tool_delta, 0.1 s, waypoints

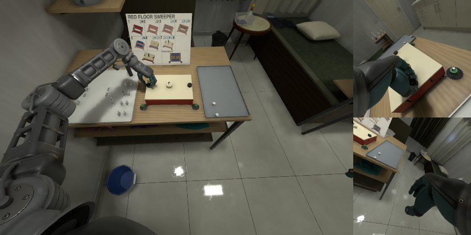R 498 367 -10, 0 100 0, 20 0 98, 36, tips 15 21 124, 24 72 126, 6 72 125, -10 41 66. L -170 526 512, -1 100 0, -98 -1 19, 19, tips 16 -29 124, 24 -62 125, 6 -65 125, -10 -44 55. Base. Head 29 61. Camera 1443, 0 88 48, 100 0 0

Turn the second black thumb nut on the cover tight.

R500501500500500498501t499498500i500500500m500501500r500500500 L497500501500500536484t499480493i498510496m499510496r500501500 B500500500 E499500
